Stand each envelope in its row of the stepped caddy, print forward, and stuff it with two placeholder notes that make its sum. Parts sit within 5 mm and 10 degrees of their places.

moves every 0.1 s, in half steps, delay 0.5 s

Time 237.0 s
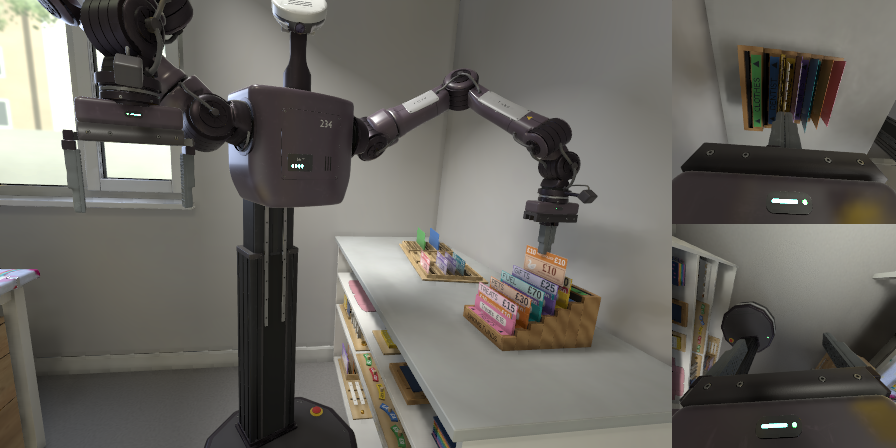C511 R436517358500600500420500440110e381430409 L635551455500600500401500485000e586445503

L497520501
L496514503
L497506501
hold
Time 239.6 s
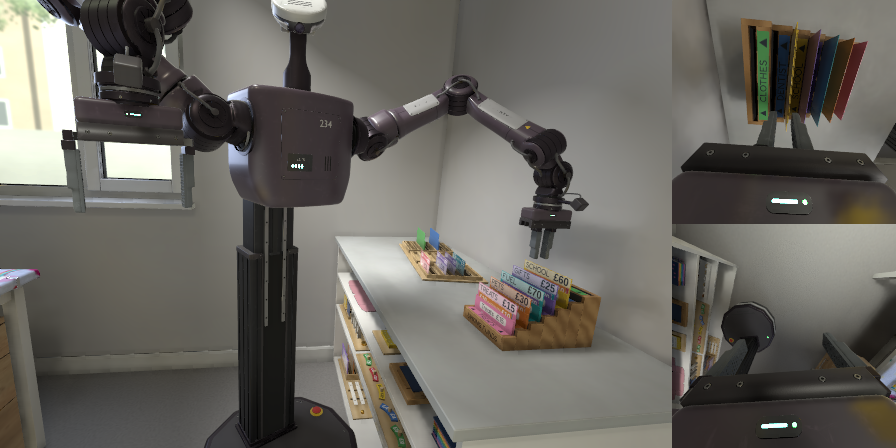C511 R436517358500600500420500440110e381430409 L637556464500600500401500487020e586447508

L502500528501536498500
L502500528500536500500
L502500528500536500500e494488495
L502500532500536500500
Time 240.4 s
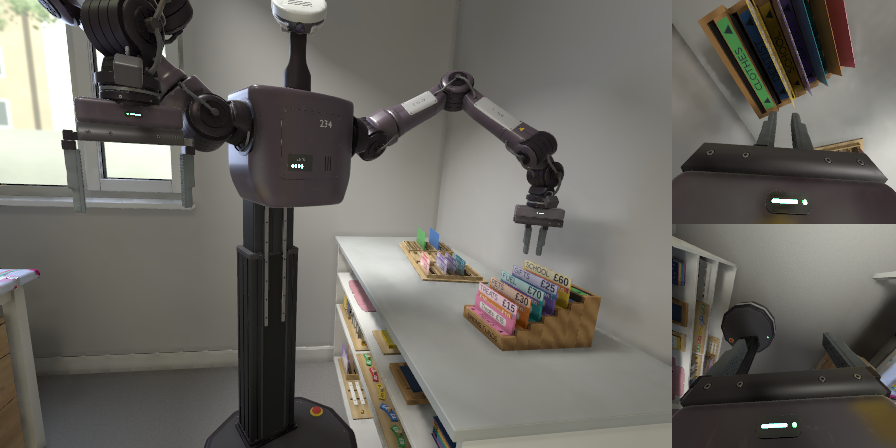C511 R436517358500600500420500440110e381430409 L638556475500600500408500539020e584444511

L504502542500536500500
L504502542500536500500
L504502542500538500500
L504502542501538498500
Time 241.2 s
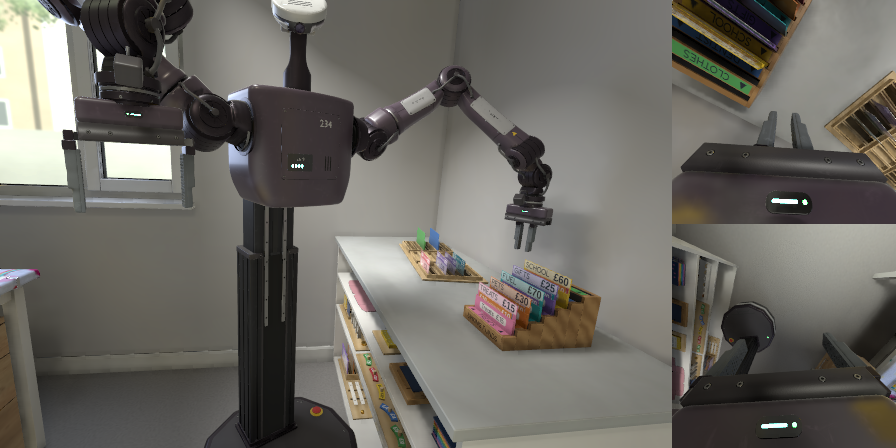C511 R436517358500600500420500440110e381430409 L641558492499600500447500584020e581440513

L504502542500538500500
L504502542500538500500
L504502542500536500500e503502493
L502502541500536500500e503502493
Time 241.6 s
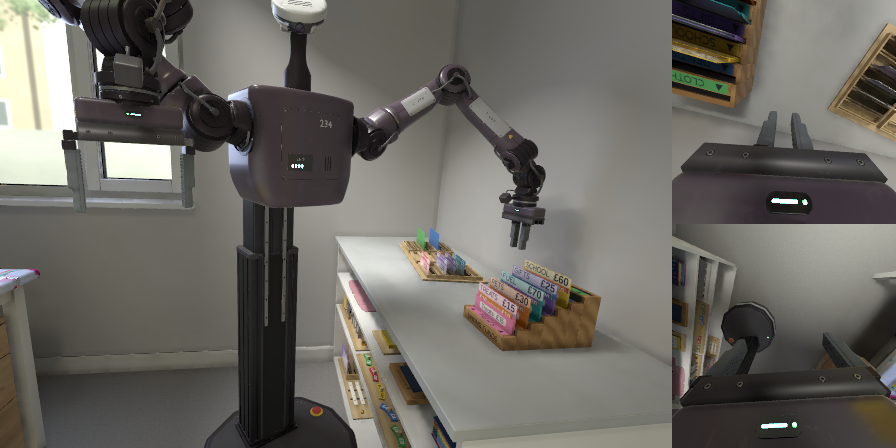C511 R436517358500600500420500440110e381430409 L642558500500600500469500595020e581439513

L502502541500536500500e504504495
L504502542498536499500e505508498
L504502542498538499500e504508500
L502504543500538500500
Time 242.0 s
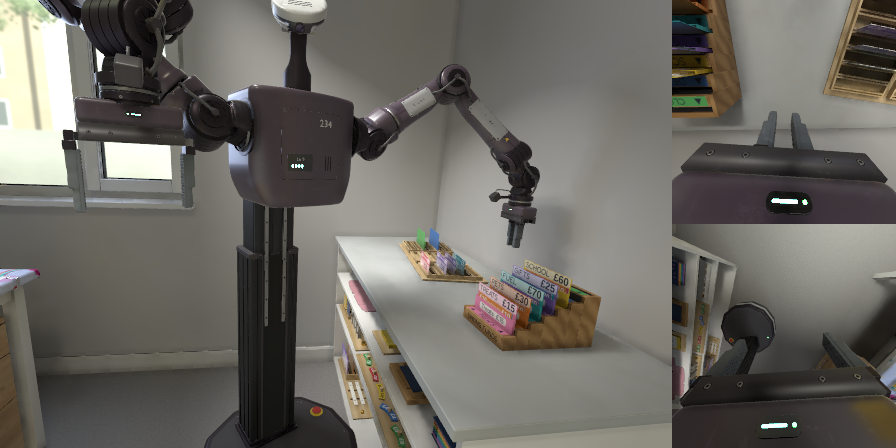C511 R436517358500600500420500440110e381430409 L643559509500600500498500600020e581439513

L502504541500536500500
L502502541500536500500
L504500542501536498500
L504502542501536498500
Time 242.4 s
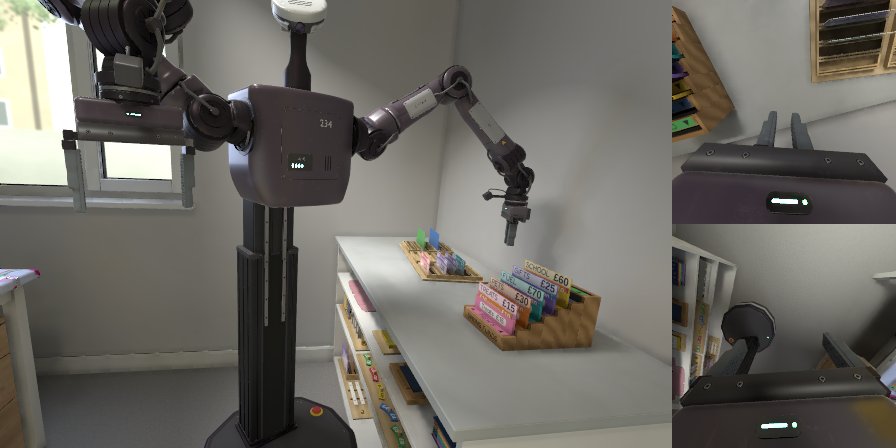C511 R436517358500600500420500440110e381430409 L644560519500600500529500596020e582441513

L502502541500538500500
L502502541500538500500
L502502541500536500500
L504502538500536500500
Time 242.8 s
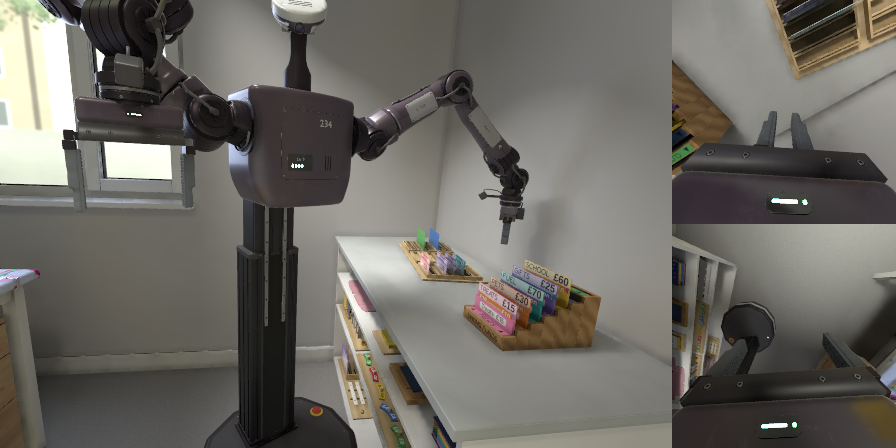C511 R436517358500600500420500440110e381430409 L645561528500600500555500583020e583443513

L504502538500536500500
L503502535500536500500
L500502531500536500500
L500502531500538500500
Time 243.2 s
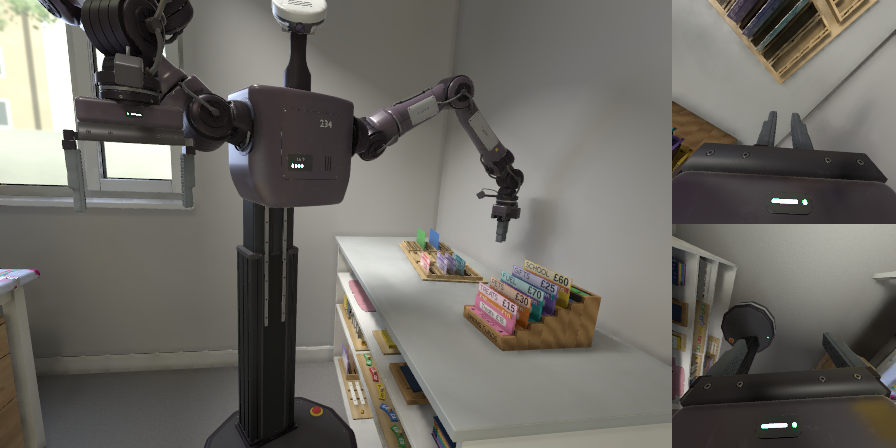C511 R436517358500600500420500440110e381430409 L646562536500600500574500567020e584445514

L501502529498538499500
L501502525498536499500
L501502525500536500500
L499502524500536500500
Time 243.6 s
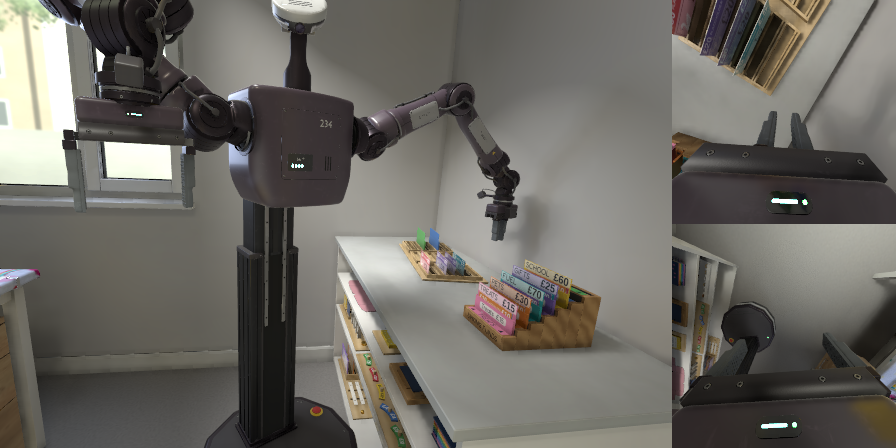C511 R436517358500600500420500440110e381430408 L648563545500600500590500544020e586449516

L500502522501536498500
L501502521501536498500
L501504521500536500500
L501506525500526500500
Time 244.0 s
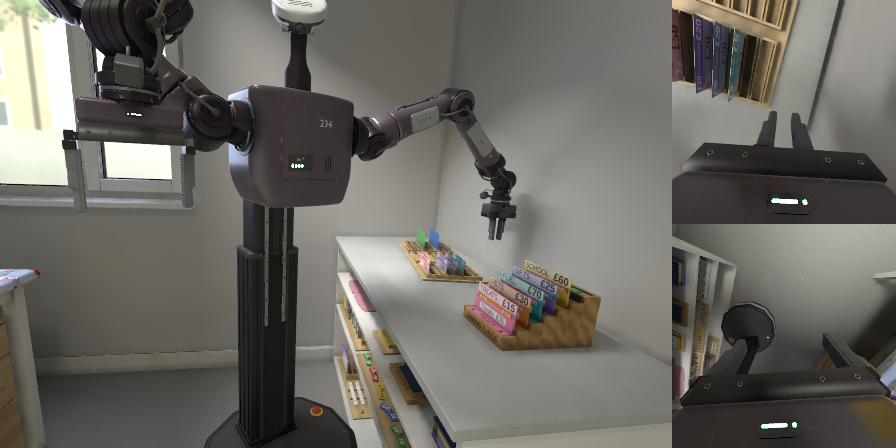C511 R436517358500600500420500440110e381430408 L649564552500600500599500513020e587454518

L501510534500512500500
L503518544500504500500
L504526546
L502524532
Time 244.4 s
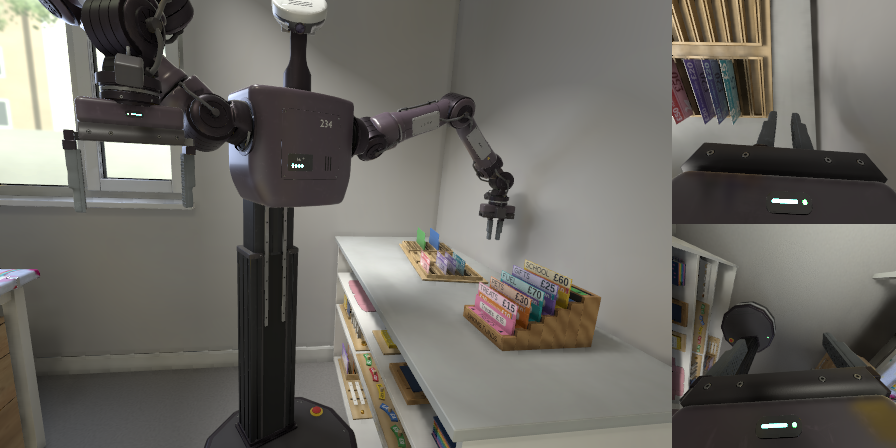C511 R436517358500600500420500440110e381430408 L649565556500600500599500485020e588458520

L499518515
L498508504
hold
hold
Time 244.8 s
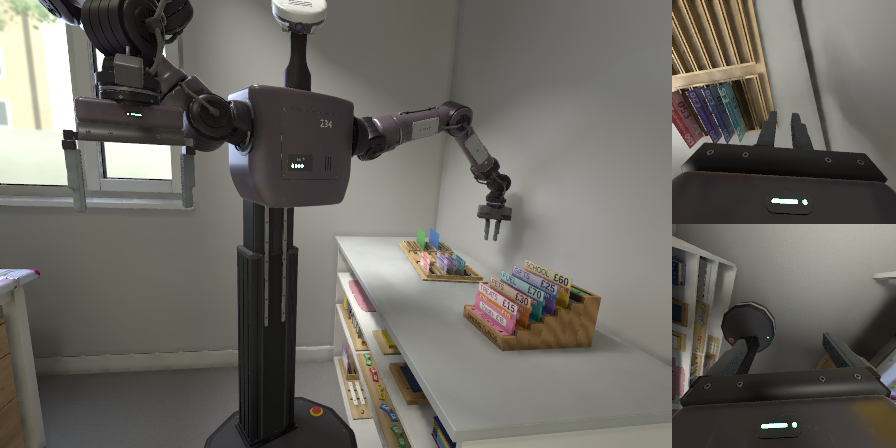C511 R436517358500600500420500440110e381430408 L650568563500600500597500475020e589463524

hold
hold
hold
B497502505
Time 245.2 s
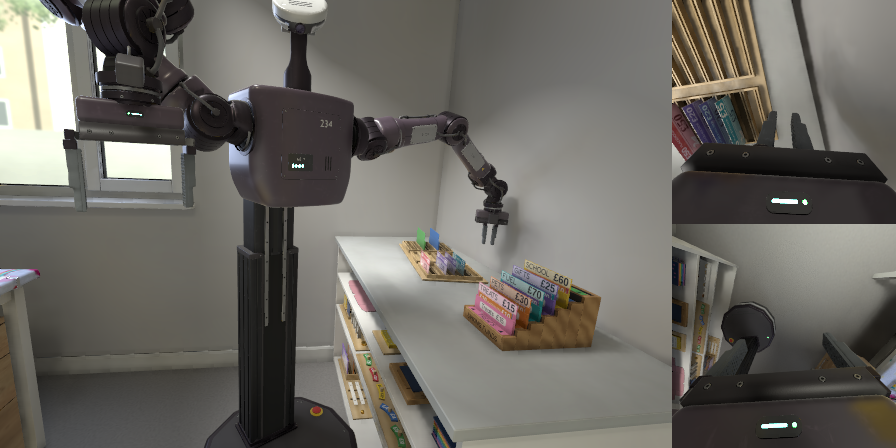C511 R436517358500600500420500440110e381430408 L651573568500600500597500476020e588468528

B488508518
B476516536
B466523551
B461526557
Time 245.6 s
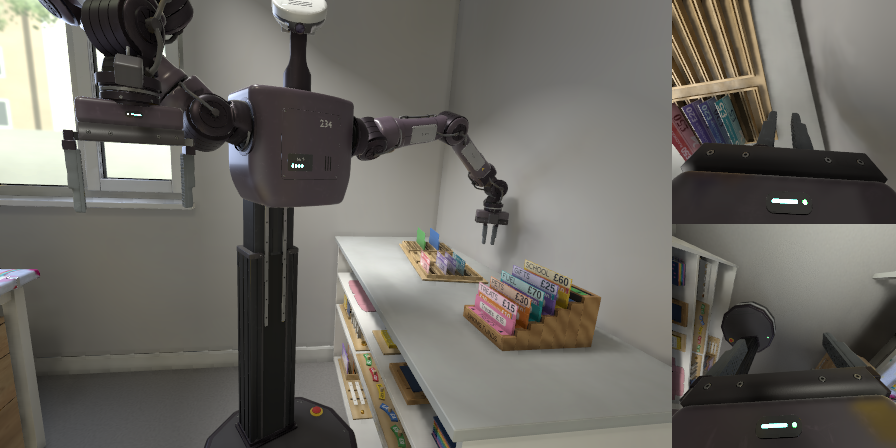C511 R436517358500600500420500440110e381430408 L651573568500600500597500476020e588468528

B462525555
B469521546
B480513530
B493504511
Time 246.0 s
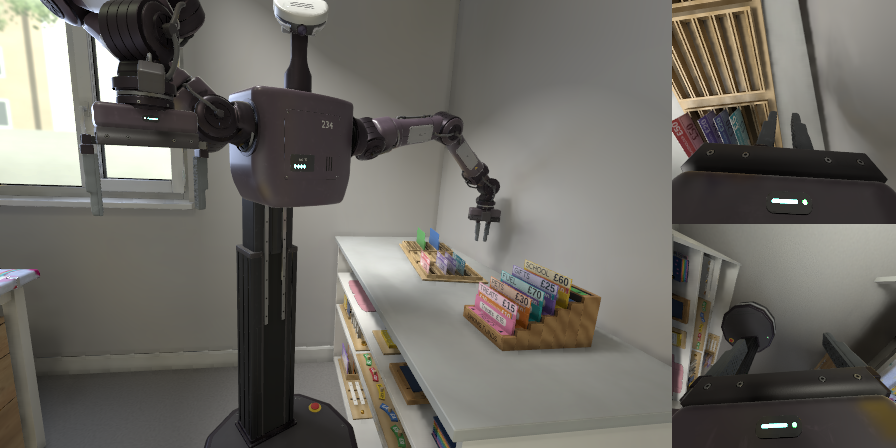C511 R445518363500600501425501434110e387430412 L643572588500600501599500483020e582468551

hold
hold
hold
hold
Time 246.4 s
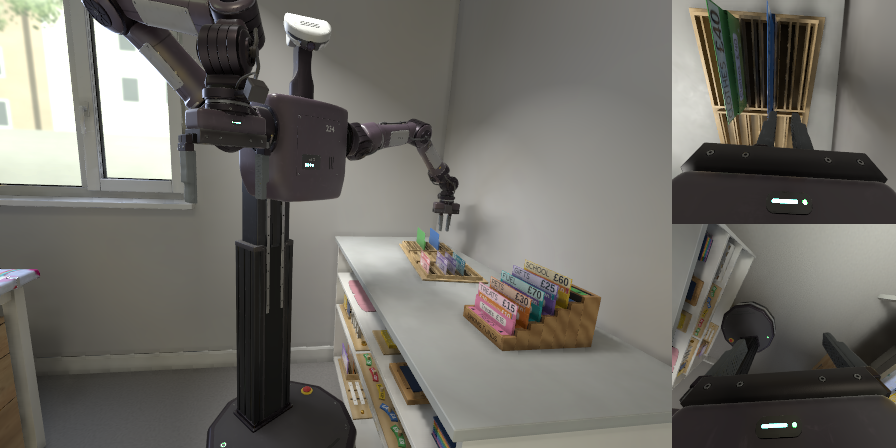C511 R460516383500600499435499424110e395430417 L624574633500600499600500498020e571468579

L495504511
hold
hold
hold
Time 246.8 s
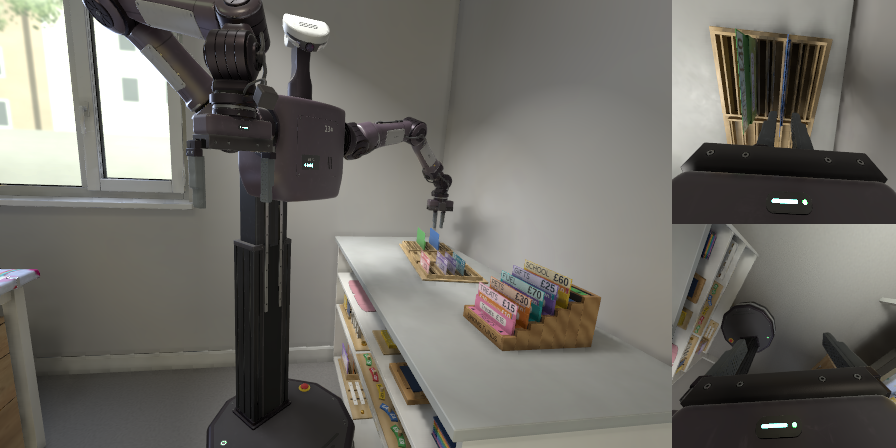C511 R462518380500600501436501423110e397430417 L621572634500600501600500499020e570468583

hold
L493506501
L490518502
L491528500
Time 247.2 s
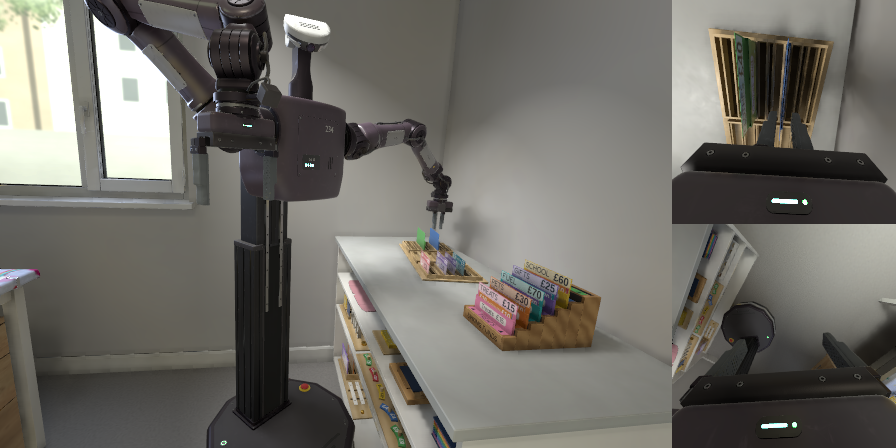C511 R462516383500600500437500423110e396430418 L621573637500600500600500499020e569469583

L494532499
L496526498
L498516499
hold
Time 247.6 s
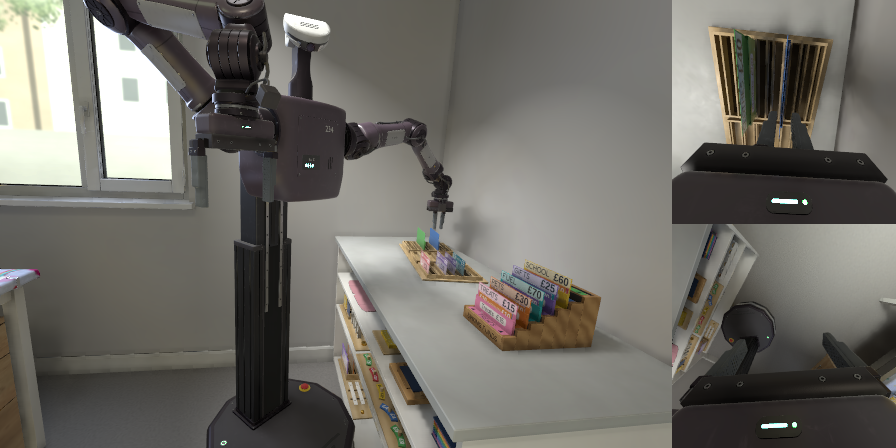C511 R462517382500600500437500423110e397430418 L621573636500600500600500499020e570469583

hold
hold
L498498499500500500480
hold
